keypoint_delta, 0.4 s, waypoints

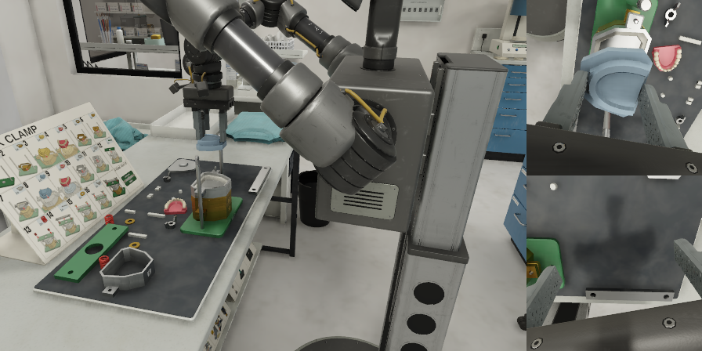R -179 388 1126, 0 100 -1, -3 1 100, 110. L -127 316 895, 0 100 -1, -97 1 23, 51. Base. Camera 1386, 0 43 90, 100 0 0

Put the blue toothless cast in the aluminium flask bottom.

R496533517511500503490499501 L492583511509500499490501503 B500500500
